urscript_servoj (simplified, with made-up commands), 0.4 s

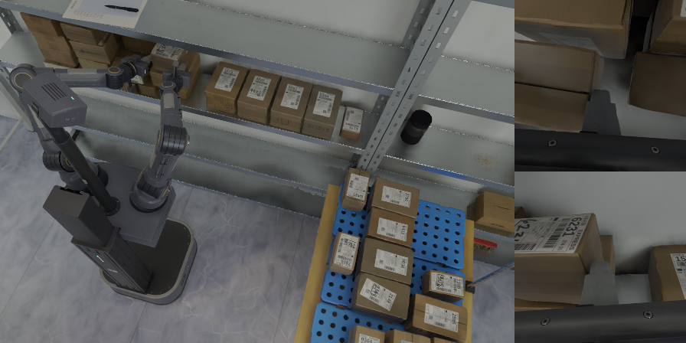R joints 8 4 25 114 69 -17 98, 556 -160 1257, 93 14 -34, 12 -99 -6, 0. L joints 1 27 49 105 69 -45 -85, 564 -8 1257, 91 -23 -34, 22 97 -7, 0. Torso joints 575. Base. Camera -573 -761 2583, 47 11 -87, 26 -97 2
right: servoj([0.1459, 0.0734, 0.4446, 1.9918, 1.2078, -0.2976, 1.7189])
right: rq_move(255)
left: servoj([0.0210, 0.4665, 0.8494, 1.8336, 1.2129, -0.7937, -1.4905])
left: rq_move(255)
set_torso([0.575])
set_base([0.000, 0.000, 0.0000])

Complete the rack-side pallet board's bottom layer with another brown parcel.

right: servoj([0.1463, 0.0646, 0.4502, 1.9989, 1.1918, -0.2727, 1.7363])
right: rq_move(254)
left: servoj([0.0165, 0.4649, 0.8587, 1.8396, 1.2087, -0.7806, -1.4860])
left: rq_move(254)
set_base([-0.027, -0.029, -0.0002])
